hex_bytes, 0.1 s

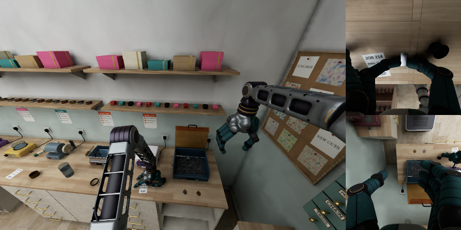R 366 515 502, 0 100 0, -100 0 9, 106, tips 0 -69 232, 37 66 234, 0 66 234, -37 66 234. L -179 1114 595, 0 100 -1, 100 0 -9, 14, tips 0 24 209, 37 -164 206, 0 -19 211, -37 -164 206. Camera 1117, 0 51 86, 100 0 0

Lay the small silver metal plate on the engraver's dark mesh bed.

80080080080080080079E800800800800800800800800800800800800800800800800800800FFF8007ED7F880085A84D80082A7ED80085A84D
